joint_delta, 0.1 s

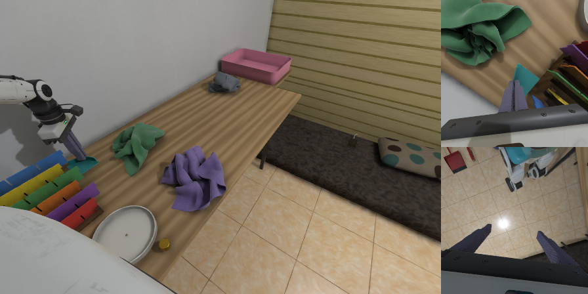R joints 116 70 -82 126 -63 110 -83, 310 -289 343, 0 0 -100, 58 81 0, 128. L joints -58 105 14 52 127 -62 91, 337 720 73, 0 0 -100, -78 -63 0, 4. Torso joints 388. Base. Camera 143 38 582, 64 33 -69, 46 -89 0

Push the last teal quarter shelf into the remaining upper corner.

R499500500500499499500500 L505519471490535501489496
